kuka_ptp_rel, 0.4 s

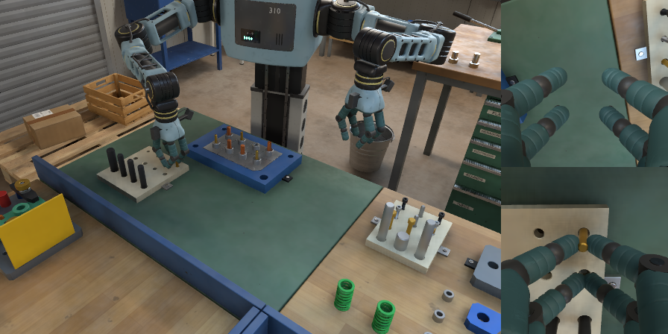R joints 75 29 -83 81 77 -87 -21, 530 -124 927, 0 0 -100, 30 95 0, 3, tips 19 -11 131, 19 9 131, -19 6 131, -19 -6 131. L joints 81 71 -70 102 -90 102 87, 459 358 1067, 0 0 -100, 55 83 0, 27, tips 18 21 131, 19 -22 131, -19 -21 131, -19 21 131. Torso joints 745. Base. Camera 1346 405 1570, -77 -28 -57, -35 94 1

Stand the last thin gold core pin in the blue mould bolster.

R: PTP_REL {A1 1.40, A2 0.36, A3 0.95, A4 1.08, A5 0.97, A6 -1.94, A7 0.45}
R: GRIP(0.0)
R: SET_thumb({thumb_x 0.0, thumb_y 1.0, thumb_z -0.2})
R: SET_index({index_x 0.0, index_y -0.4, index_z -0.1})
R: SET_middle({middle_x 0.0, middle_y 0.3, middle_z 0.0})
R: SET_ring({ring_x 0.0, ring_y 0.1, ring_z 0.0})
L: GRIP(27.2)
